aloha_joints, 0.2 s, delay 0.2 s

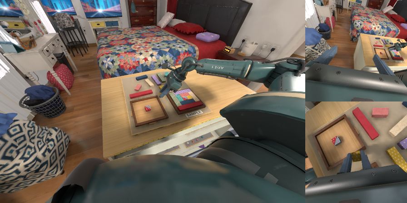R joints 78 79 -87 108 -75 55 -38, 454 -306 874, 28 47 -84, 86 -51 0, 27. L joints 32 77 63 142 -59 105 42, 223 295 1209, 85 -29 -45, -33 -94 -1, 110. Torso joints 329. Base. Head -30 46. Camera 99 -40 1258, 60 -35 -72, -50 -87 0
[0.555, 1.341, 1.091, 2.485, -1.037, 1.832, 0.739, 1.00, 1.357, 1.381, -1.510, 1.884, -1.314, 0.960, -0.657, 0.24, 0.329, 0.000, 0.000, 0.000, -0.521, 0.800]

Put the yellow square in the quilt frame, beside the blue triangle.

[0.555, 1.338, 1.092, 2.488, -1.037, 1.834, 0.740, 1.00, 1.380, 1.289, -1.546, 1.932, -1.272, 1.008, -0.795, 0.00, 0.330, 0.000, 0.000, 0.000, -0.520, 0.800]
